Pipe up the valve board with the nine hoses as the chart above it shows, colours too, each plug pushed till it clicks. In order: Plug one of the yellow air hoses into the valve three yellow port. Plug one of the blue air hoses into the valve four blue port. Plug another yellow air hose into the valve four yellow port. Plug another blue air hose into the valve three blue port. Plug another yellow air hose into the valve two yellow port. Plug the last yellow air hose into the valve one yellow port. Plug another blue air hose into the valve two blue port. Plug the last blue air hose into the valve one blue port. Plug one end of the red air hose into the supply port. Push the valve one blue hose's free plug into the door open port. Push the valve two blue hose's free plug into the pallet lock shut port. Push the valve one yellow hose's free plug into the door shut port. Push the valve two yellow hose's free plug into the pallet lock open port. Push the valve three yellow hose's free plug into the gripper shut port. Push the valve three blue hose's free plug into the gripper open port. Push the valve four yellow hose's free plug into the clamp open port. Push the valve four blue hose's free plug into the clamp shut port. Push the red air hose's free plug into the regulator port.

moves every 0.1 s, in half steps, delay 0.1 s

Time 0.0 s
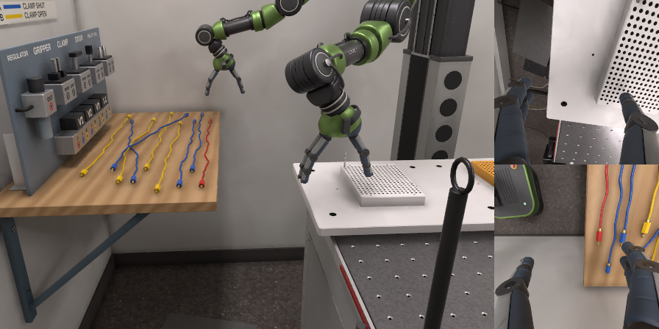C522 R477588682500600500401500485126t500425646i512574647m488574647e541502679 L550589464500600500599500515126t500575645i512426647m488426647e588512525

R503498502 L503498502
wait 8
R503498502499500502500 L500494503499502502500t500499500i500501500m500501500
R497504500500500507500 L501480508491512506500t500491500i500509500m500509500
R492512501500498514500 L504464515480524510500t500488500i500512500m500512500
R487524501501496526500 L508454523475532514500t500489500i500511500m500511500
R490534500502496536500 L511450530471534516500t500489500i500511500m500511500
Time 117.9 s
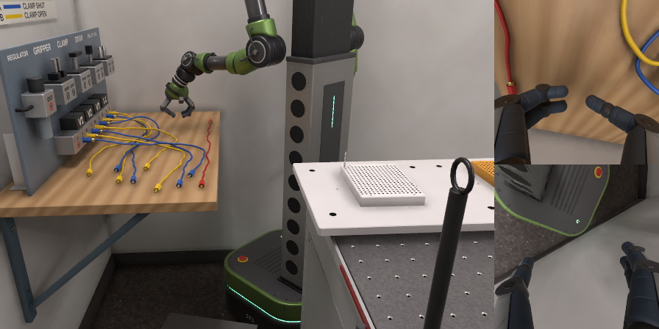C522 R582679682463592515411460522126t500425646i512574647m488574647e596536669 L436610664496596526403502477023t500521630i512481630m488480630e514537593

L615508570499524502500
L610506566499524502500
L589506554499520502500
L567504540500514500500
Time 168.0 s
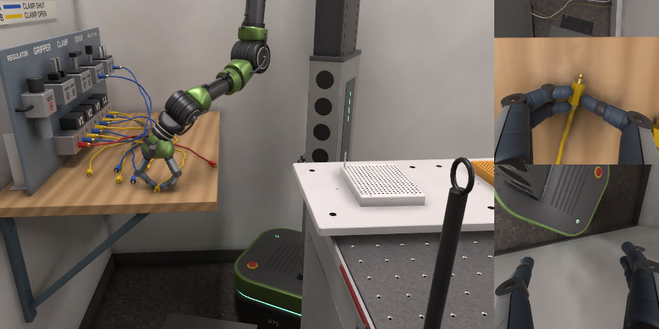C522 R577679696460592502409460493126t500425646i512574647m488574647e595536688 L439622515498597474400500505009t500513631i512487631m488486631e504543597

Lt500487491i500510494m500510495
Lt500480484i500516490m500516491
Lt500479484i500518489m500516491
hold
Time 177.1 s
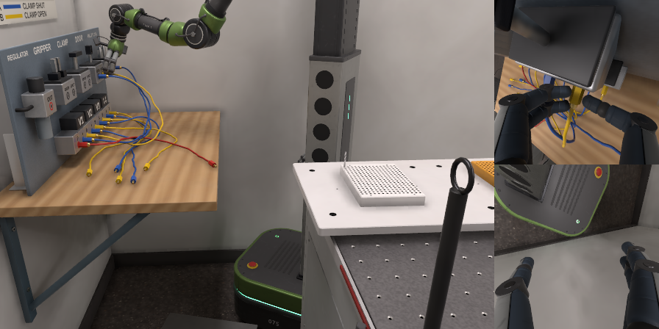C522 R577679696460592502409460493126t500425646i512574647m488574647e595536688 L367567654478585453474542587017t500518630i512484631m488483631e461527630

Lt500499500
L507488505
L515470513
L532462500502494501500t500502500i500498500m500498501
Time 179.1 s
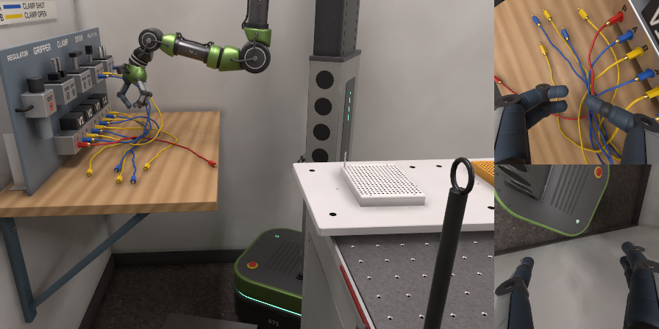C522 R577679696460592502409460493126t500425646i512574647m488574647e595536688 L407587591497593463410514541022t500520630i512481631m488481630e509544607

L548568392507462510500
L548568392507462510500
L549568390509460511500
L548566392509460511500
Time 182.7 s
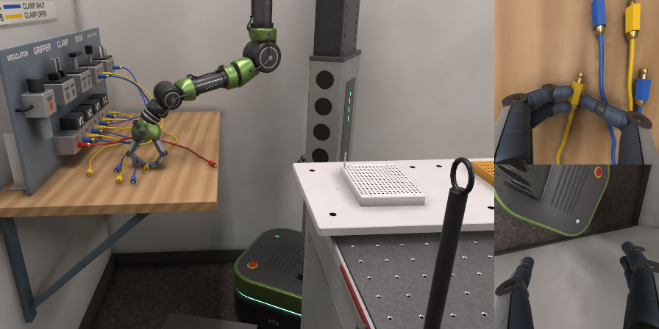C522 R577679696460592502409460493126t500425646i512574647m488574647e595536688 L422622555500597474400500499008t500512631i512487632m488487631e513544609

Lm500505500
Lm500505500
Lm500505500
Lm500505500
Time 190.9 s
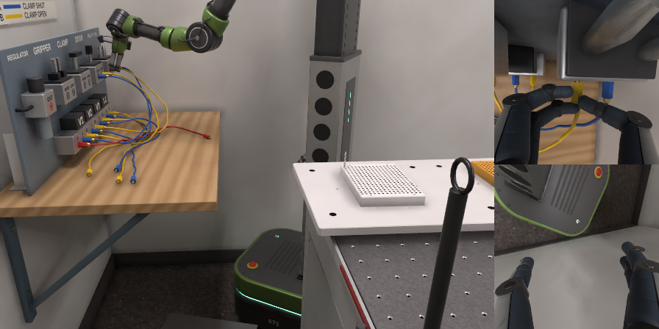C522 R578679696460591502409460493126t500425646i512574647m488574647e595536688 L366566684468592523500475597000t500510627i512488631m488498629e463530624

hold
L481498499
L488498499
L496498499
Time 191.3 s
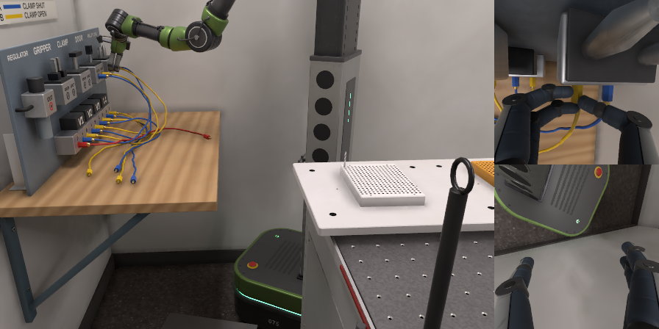C522 R578679696460591502409460493126t500425646i512574647m488574647e595536688 L366566684468592523500475597001t500510627i512487630m488498629e463529625

L503498500
L510498500
L510498500
Lt500484489i500516491
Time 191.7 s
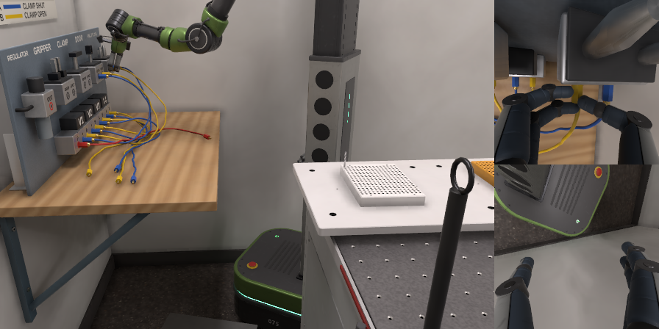C522 R577679696460592502408460493126t500425646i512574647m488574647e594536688 L366566684468592523500475597001t500510627i512487631m488498629e465530624

Lm500512492
Lt500482487i500517490m500513491
hold
Lm500513490
L507498500t500484488i500516490m500512491
L503498500t500490495i500511495m500504496
Lt500503501i500499499m500490500
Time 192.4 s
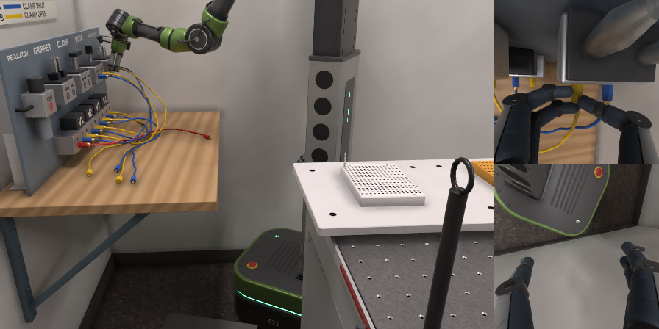C522 R577679696460592502408460493126t500425646i512574647m488574647e595536688 L366566684468592523500475597001t500510627i512488631m488497630e465530624

Lt500508502i500496500m500486501
Lt500509502i500495499m500487500
Li500496500
Lt500502501m500497500
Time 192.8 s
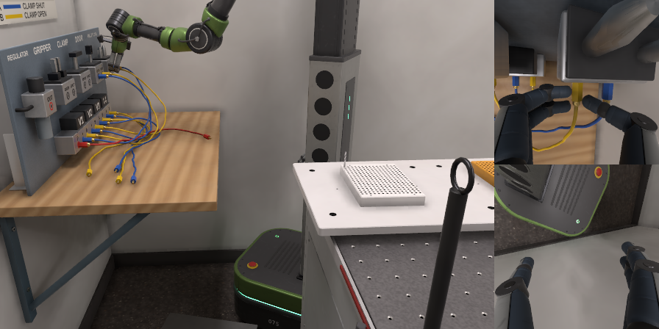C522 R577679696460592502409460493126t500425646i512574647m488574647e595536688 L366566684468592523500475597017t500518629i512484630m488483630e464530624

hold
L506488495t500499500m500501500
L515470489500498500500
L523462467498492499500t500502499i500498500m500498500
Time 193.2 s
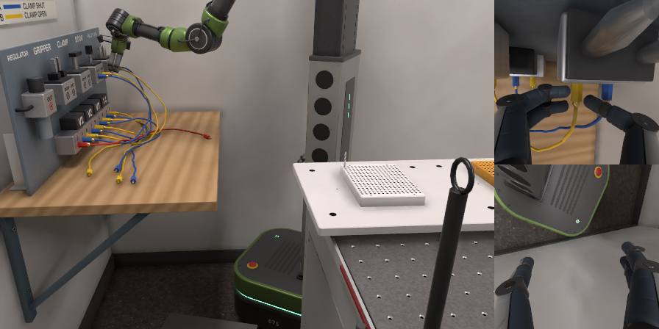C522 R577679696460592502409460493126t500425646i512574647m488574647e595536688 L366564683468592523499475597018t500518630i512483630m488483630e465530624

L530468438498480496500
L533480408498470496500t500502500i500498500
L537494386497460493500
L536500373497456493500
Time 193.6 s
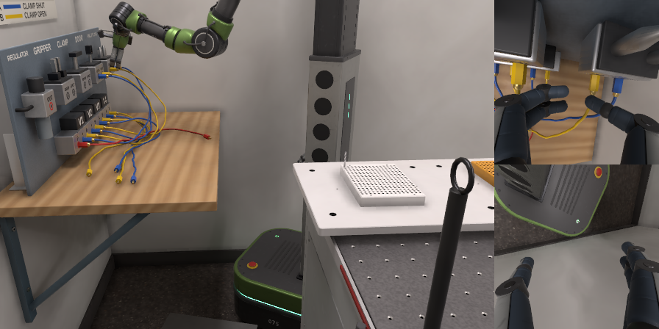C522 R577679696460592502409460493126t500425646i512574647m488574647e595536688 L371560670467593518485476596022t500520629i512481630m488481630e472535619

L537502369496454492500
L534504370496454492500
L536504371496454492500
L534504370496454492500
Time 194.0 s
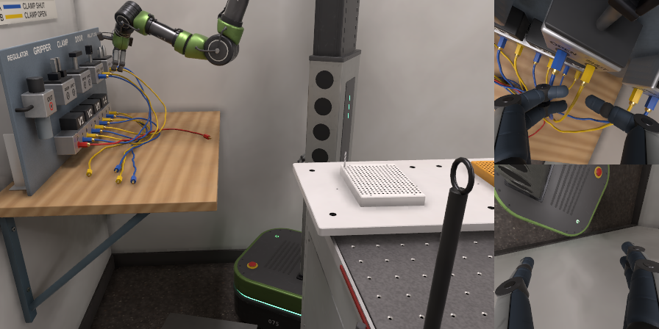C522 R577679696460592502409460493126t500425646i512574647m488574647e595536688 L376561647468594507459479589022t500520629i512481630m488481630e482539613

L535504368495452494500
L535504368495452494500
L534502370495452494500
L534502370496454492500
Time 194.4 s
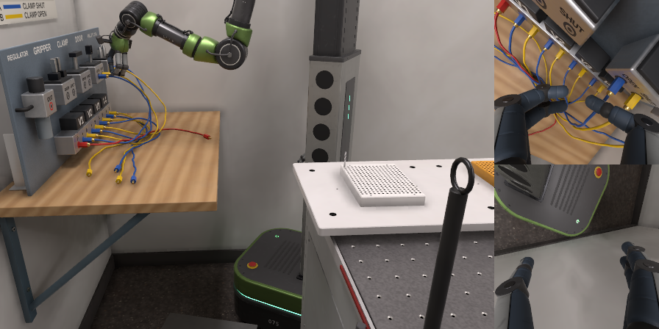C522 R577679696460592502409460493126t500425646i512574647m488574647e595536688 L382562625471596497435483574022t500520629i512481630m488481630e490542609

L534504370494454491500
L534504370494454491500
L534504370494454491500
L533508371496454492500
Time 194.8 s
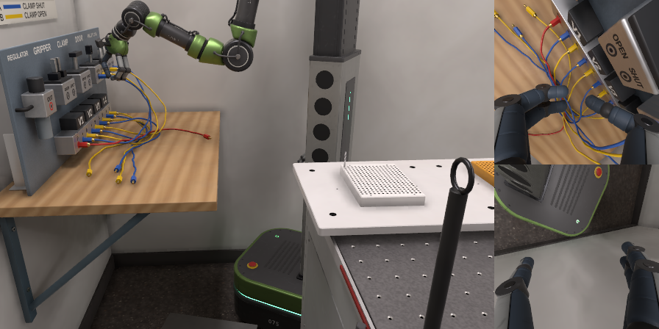C522 R577679696460592502409460493126t500425646i512574647m488574647e595536688 L387563602478597488417488554022t500520629i512481630m488481630e494542606

L528516370495454494500
L521532375495454494500
L510550379495456494500
L500568390495460494500
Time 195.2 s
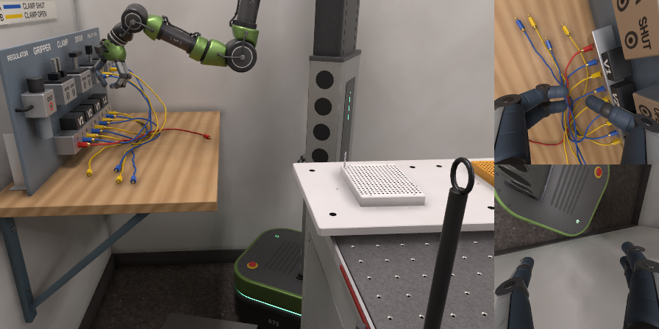C522 R577679696460592502409460493126t500425646i512574647m488574647e595536688 L390567580486597481405492531022t500520629i512481630m488481630e494542604

L489584399496466495500
L482596408496470495500
L477604415496472495500
L475606421495472497500
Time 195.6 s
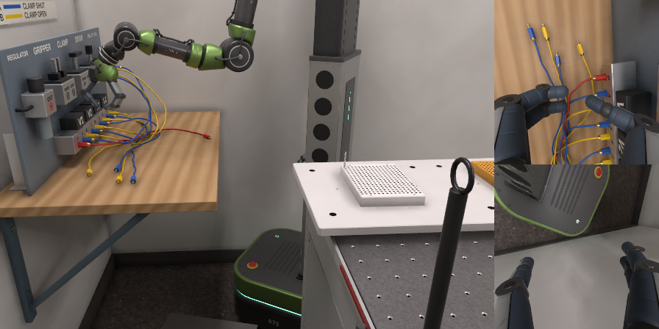C522 R577679696460592502409460493126t500425646i512574647m488574647e595536688 L388583564494597477401496512022t500520629i512481630m488481630e490541601

L475606421495472497500
L474606423497474498500
L474604423497474498500
L477594432497478498500
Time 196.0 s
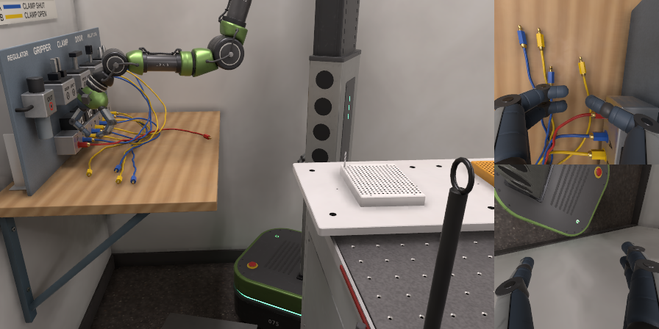C522 R577679696460592502409460493126t500425646i512574647m488574647e595536688 L383601550500597475400499495022t500520629i512481630m488481630e481538596

L482574446497482498500
L487548466498488499500
L494524484
L498506496499498502500
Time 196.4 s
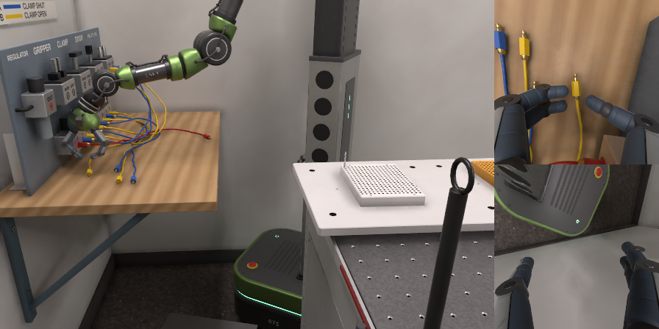C522 R577679696460592502409460493126t500425646i512574647m488574647e595536688 L380611543504597475401501487022t500520629i512481630m488481630e473535592

L502500501
hold
hold
hold
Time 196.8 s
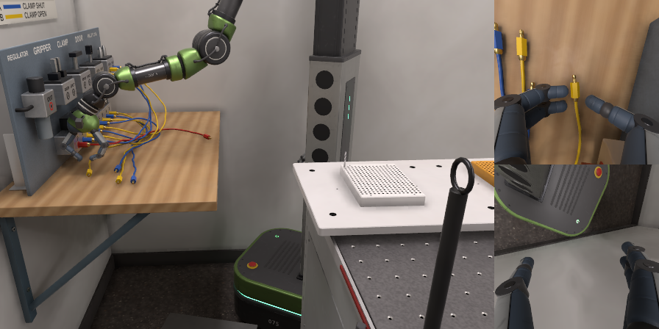C522 R577679696460592502409460493126t500425646i512574647m488574647e595536688 L380612543503597474401500487022t500520629i512481630m488481630e473535592

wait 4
L504520505
L506540509500498500500
L506548509
L503540507
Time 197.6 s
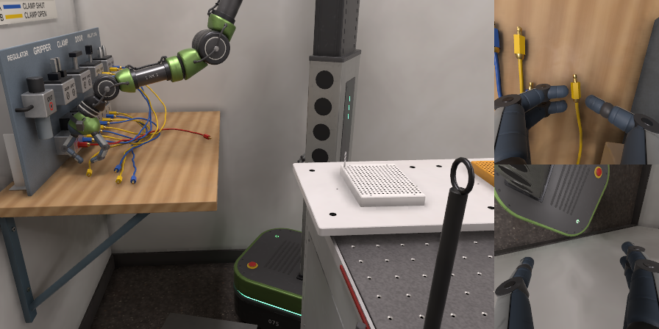C522 R577679696460592502409460493126t500425646i512574647m488574647e595536688 L381616543504597474401500486022t500520629i512481630m488481630e472534591

L500532503
L500526503
L503516502
hold
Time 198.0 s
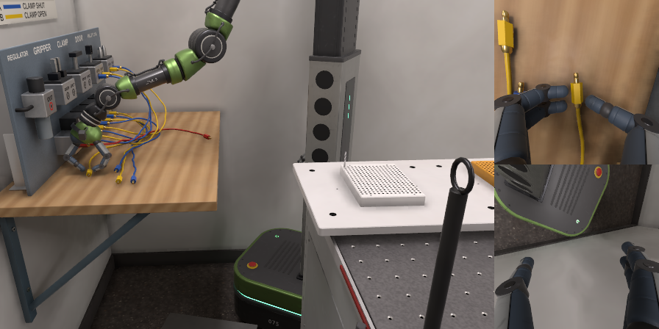C522 R577679696460592502409460493126t500425646i512574647m488574647e595536688 L381622544504597474401500486022t500520629i512481630m488481630e469533591

L502500501
Lt500496500i500504500m500503501
Lt500495500i500505500m500504501
Lt500495500i500505500m500504501
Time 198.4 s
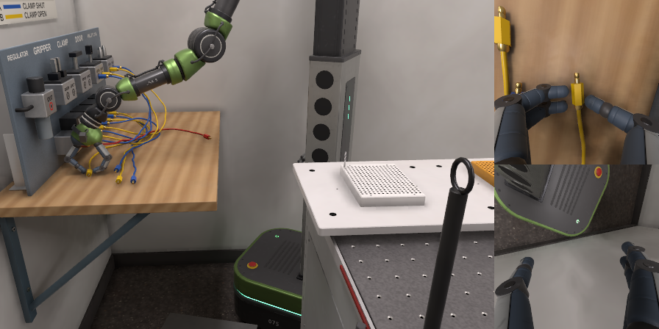C522 R577679696460592502409460493126t500425646i512574647m488574647e595536688 L381622544504597474401500486017t500517629i512484631m488483630e469533591

Lt500495500i500505500m500504501
Lt500495500i500505500m500504500
Lt500501500i500499500m500505500
Lt500502500
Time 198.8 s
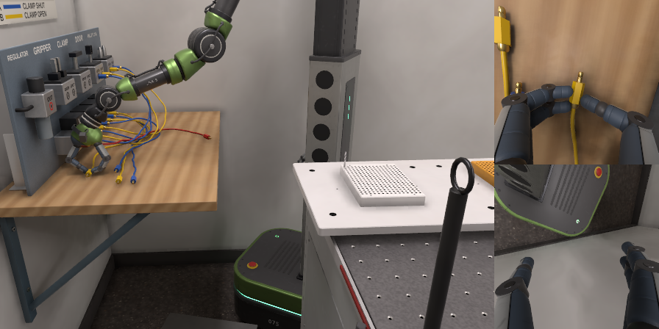C522 R577679696460592502409460493126t500425646i512574647m488574647e595536688 L381622544504597474401500486009t500513630i512487631m488487630e469533591

Lm500504501
Lm500504501
Lm500504501
Lm500505500
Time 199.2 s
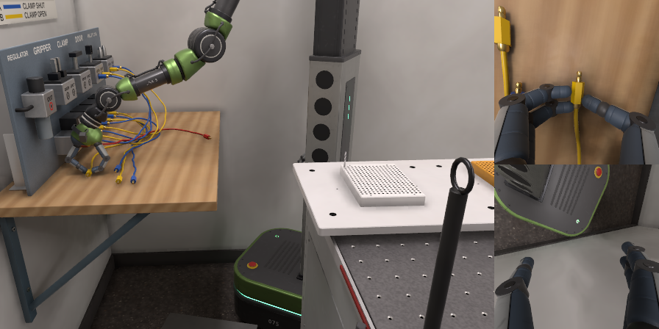C522 R577679696460592502409460493126t500425646i512574647m488574647e595536688 L381622544504597474401500486010t500516630i512485631m488491631e469533591

Lm500505500
Lm500505500
Lm500505500
Lm500506500
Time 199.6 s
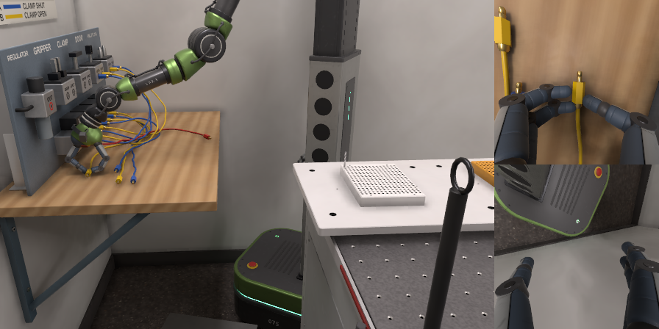C522 R577679696460592502409460493126t500425646i512574647m488574647e595536688 L381622544504597474401500486010t500517630i512485631m488494631e469533591

hold
Lt500495497i500503499m500503498
hold
hold
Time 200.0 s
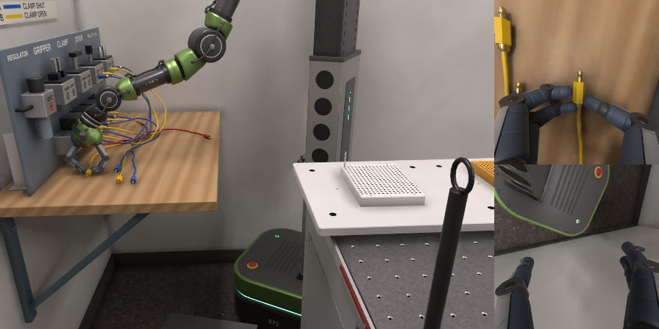C522 R577679696460592502409460493126t500425646i512574647m488574647e595536688 L381622544504597474401500486008t500516629i512487630m488495631e469533591

L502494501
L502486501
L502470501
L502456501
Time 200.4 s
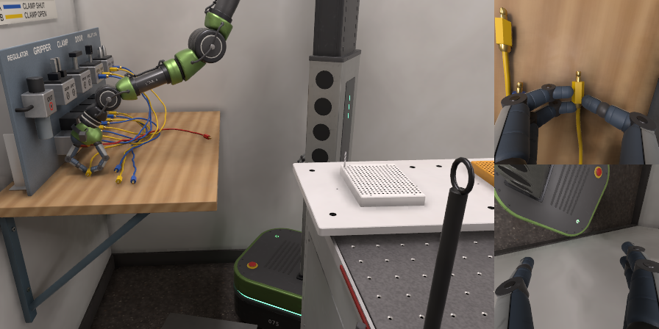C522 R577679696460592502409460493126t500425646i512574647m488574647e595536688 L381620544504597474401500486007t500515629i512487630m488494631e470533591

L502450501
L502454501
L502466501
hold
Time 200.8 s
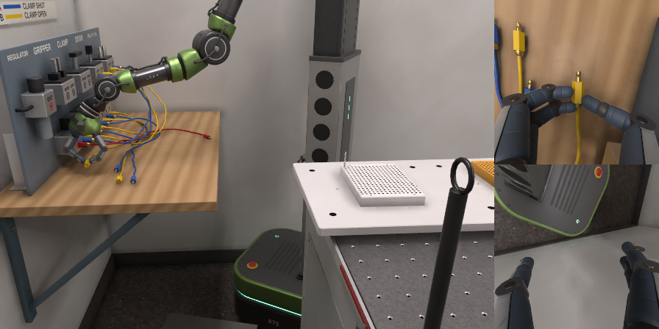C522 R577679696460592502409460493126t500425646i512574647m488574647e595536688 L381613544504597474401500486007t500515629i512487630m488494631e473535592

hold
hold
hold
L509478511497510498500
L517458522495520494500
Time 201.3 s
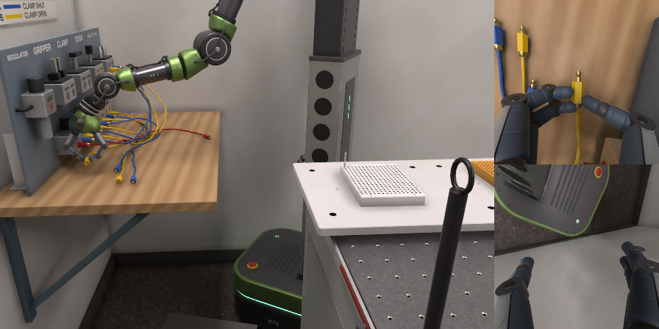C522 R577679696460592502409460493126t500425646i512574647m488574647e595536688 L381612544504596474401500487007t500515629i512487630m488494631e474535593

L526434536493532493500
L531422542493538490500
L534414546491542489500
L532414545489544487500
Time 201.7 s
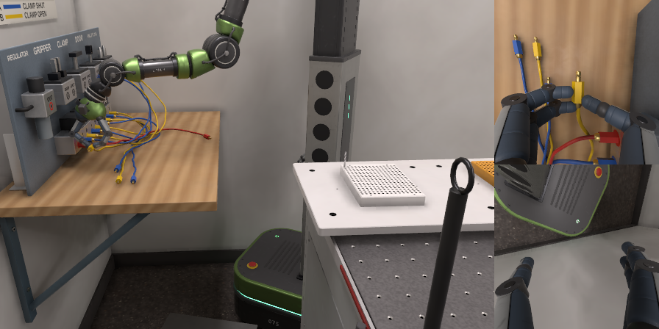C522 R577679696460592502409460493126t500425646i512574647m488574647e595536688 L386600550503595469400505507007t500515629i512487630m488494631e482539597

L529420543489544487500
L524428539492544487500
L519438536492544487500
L516444533492544487500
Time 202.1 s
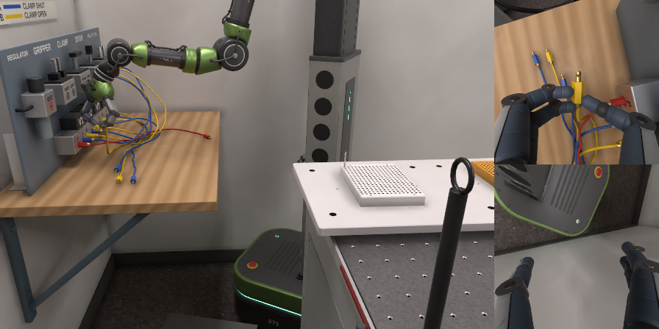C522 R577679696460592502409460493126t500425646i512574647m488574647e595536688 L390587557500593463406513532007t500515629i512487630m488494631e488541600

L511454530492544487500
L507460527492544487500
L503466524492544487500
L499472522491542489500
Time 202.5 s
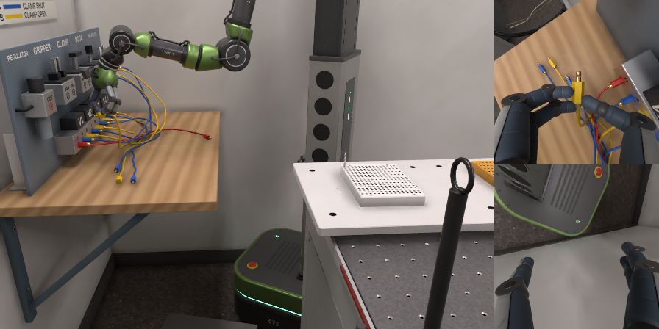C522 R577679696460592502409460493126t500425646i512574647m488574647e595536688 L391580561496591458419522554007t500515629i512487630m488494631e489541601

L496476519491542489500
L496478519491544489500
L496476519492544487500
L498476520492544487500
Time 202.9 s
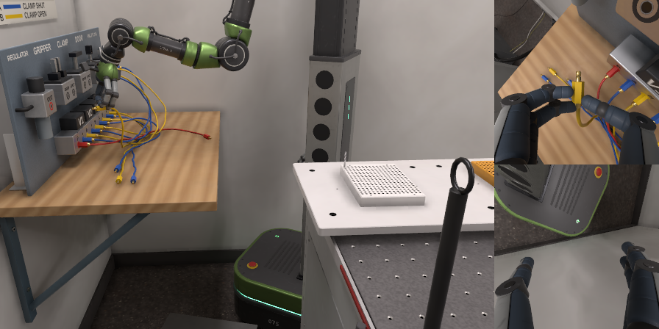C522 R577679696460592502409460493126t500425646i512574647m488574647e595536688 L390576565491589455437530571007t500515629i512487630m488494631e487541601

L499478519489544487500
L499478519489544487500
L497478518491544489500
L496476519492544487500
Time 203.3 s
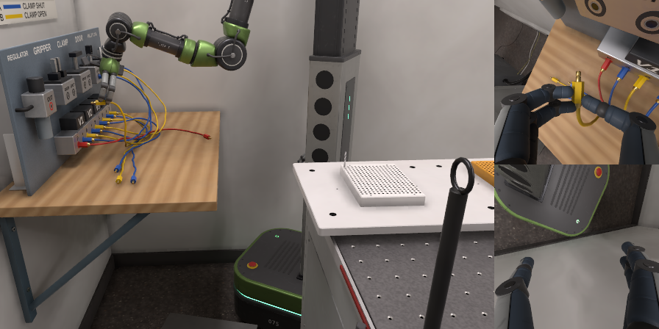C522 R577679696460592502409460493126t500425646i512574647m488574647e595536688 L390573568485587452460539583007t500515629i512487630m488494631e486540601

L496476519492544487500
L496476519492542487500
L497478518491542489500
L496478517491542489500
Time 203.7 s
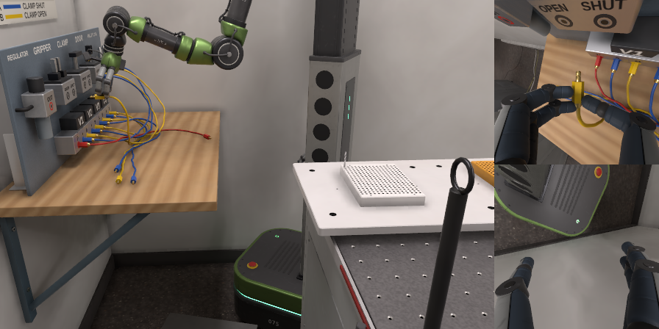C522 R577679696460592502409460493126t500425646i512574647m488574647e595536688 L389569571479585453485545588007t500515629i512487630m488494631e483540601

L488482513493534490500
L479486509495524494500
L481492506498512496500
L489496502
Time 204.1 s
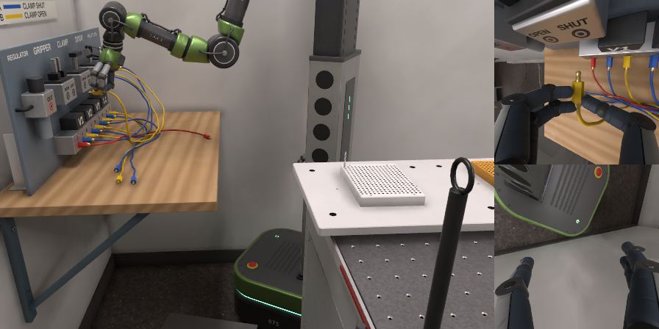C522 R577679696460592502409460493126t500425646i512574647m488574647e595536688 L386567573475585453501549587007t500515629i512487630m488494631e479538601

hold
hold
hold
hold
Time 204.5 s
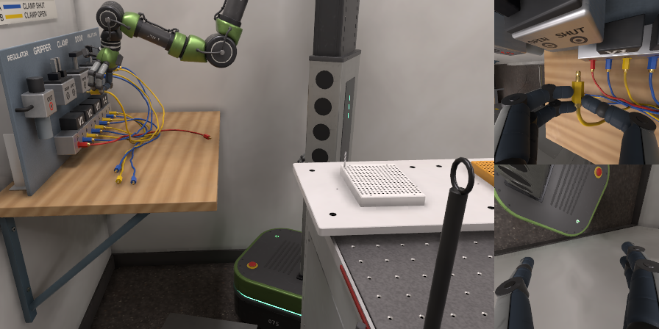C522 R577679696460592502409460493126t500425646i512574647m488574647e595536688 L385566573475585453502549587007t500515629i512487630m488494631e479538601

hold
hold
hold
hold
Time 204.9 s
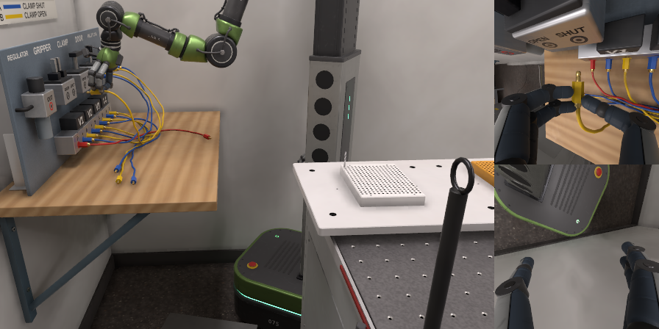C522 R577679696460592502409460493126t500425646i512574647m488574647e595536688 L385566573475585453502549587007t500515629i512487630m488494631e479538601

hold
hold
hold
hold
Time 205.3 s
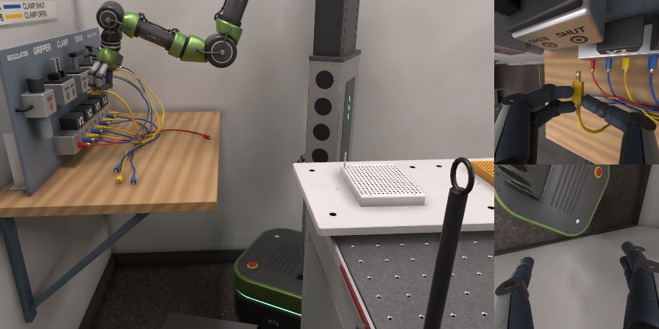C522 R577679696460592502409460493126t500425646i512574647m488574647e595536688 L385566573475585453502549587007t500515629i512487630m488494631e479538601

hold
L481498499499502504500
L462498498499504509500
L453498496499504509500
L456498496500504507500
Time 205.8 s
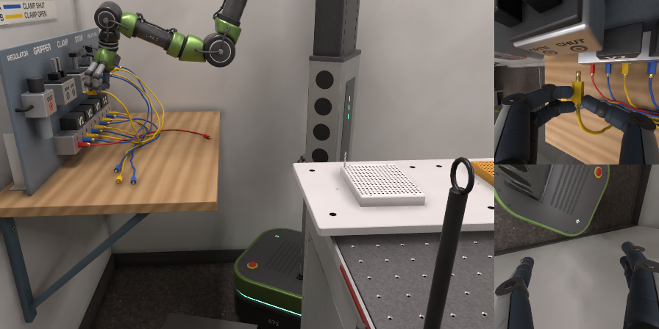C522 R577679696460592502409460493126t500425646i512574647m488574647e595536688 L380566572472584453501549587007t500515629i512488630m488494631e476537600

L465498497
L474498499
L480496500
L483498500
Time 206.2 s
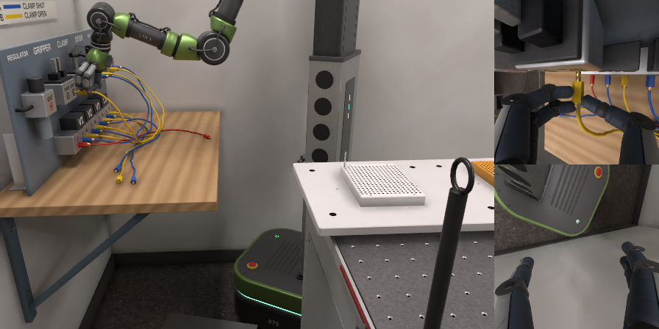C522 R577679696460592502409460493126t500425646i512574647m488574647e595536688 L375567572470583454502549587007t500515629i512487630m488494631e472536599

L486498500
L483498500
L480498500
L480498500
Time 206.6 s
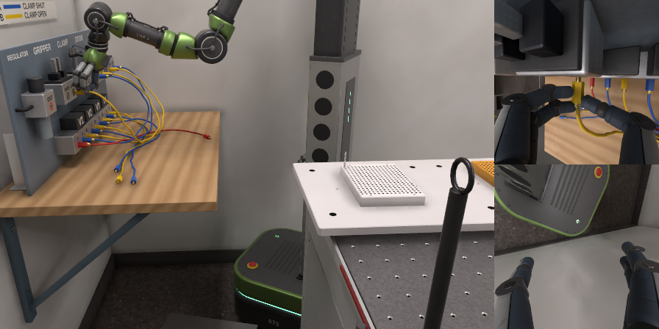C522 R577679696460592502409460493126t500425646i512574647m488574647e595536688 L373567572470583454501549587006t500515628i512487630m488494631e470535599

L480498500
L477498501
L476498500
L473498500
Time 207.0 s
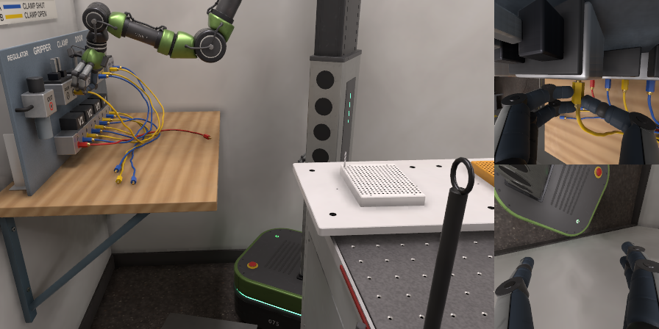C522 R578679696460591502409460493126t500425646i512574647m488574647e595536688 L372566572470583454501549587006t500514628i512488630m488494631e469534599

hold
hold
L489498502
L496498502
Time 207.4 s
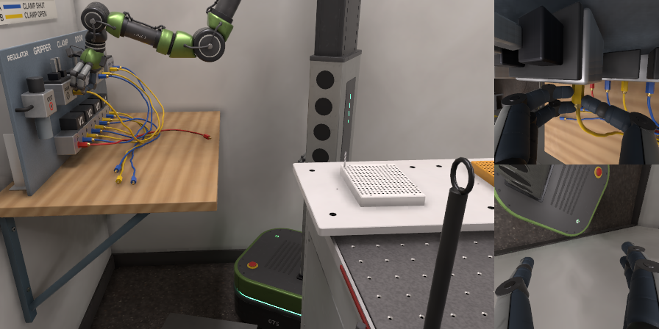C522 R578679696460591502409460493126t500425646i512574647m488574647e595536688 L372566572470583454501549587006t500515628i512487630m488494631e469534599

L503498502
L508498503
L508498503
L508498503
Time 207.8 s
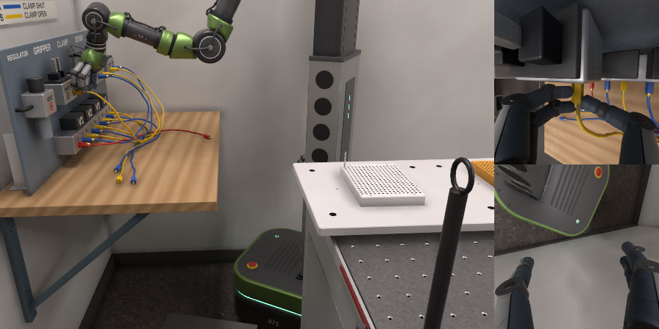C522 R577679696460592502408460493126t500425646i512574647m488574647e594536688 L372566572469583454501549587007t500514628i512487630m488494631e470535599

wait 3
L504498501
L502498501
Lt500499500i500500499m500501498
Lt500502501i500498500m500495499
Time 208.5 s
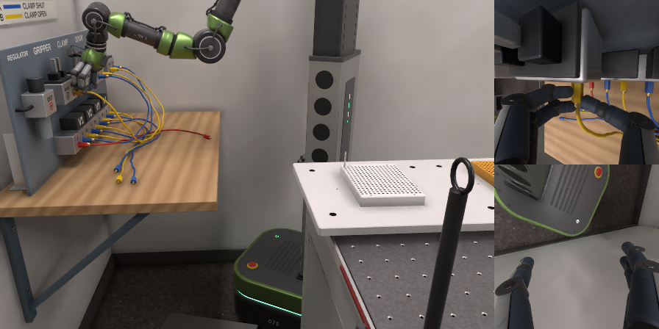C522 R577679696460592502409460493126t500425646i512574647m488574647e595536688 L372566572470583454502549587006t500514628i512487630m488493632e470534599

Lt500503501i500497501m500491499
Lt500504501i500497501m500491499
hold
L503496502m500497500
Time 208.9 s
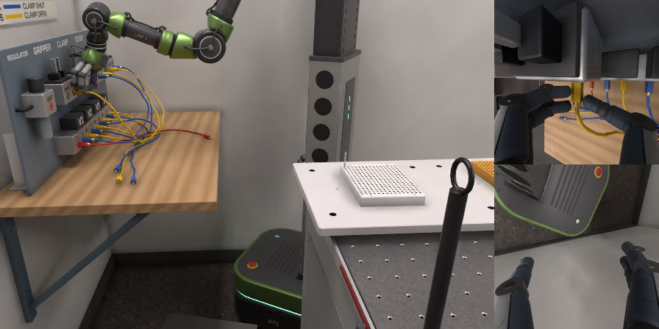C522 R577679696460592502409460493126t500425646i512574647m488574647e595536688 L372566572470583454502549587016t500518629i512484631m488484631e470534599

L510482510i500499500
L520466517502496501500i500498500m500499500
L530462509505486503500
L538470495508474506500t500502500i500497500m500497500
